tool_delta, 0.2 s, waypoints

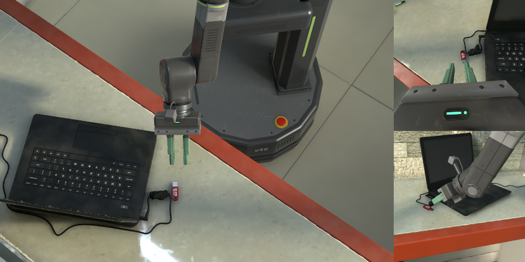R -68 1471 558, 1 68 -73, -100 4 3, 23. Camera 1543, -1 92 40, 100 2 0

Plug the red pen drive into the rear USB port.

R499512523500504494500
